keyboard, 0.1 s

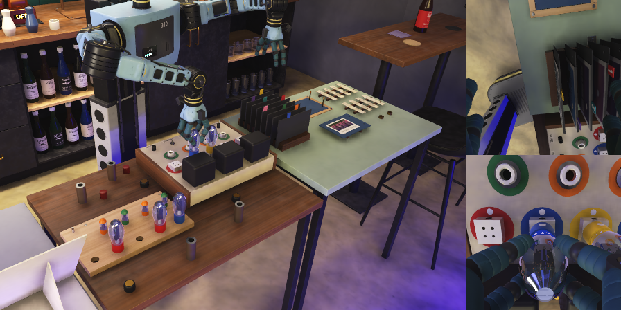R -81 788 1322, 3 100 0, 75 -2 66, 17, tips 20 -16 129, 19 17 130, -19 17 130, -19 -16 130. L 195 646 1767, 0 100 0, 54 0 -84, 112, tips 19 66 131, 19 -66 131, -19 -66 131, -19 66 131. Base. Camera 952, 4 54 84, 100 -7 0

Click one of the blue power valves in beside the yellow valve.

R> a1 f2 x15 thumb 0 0 -1
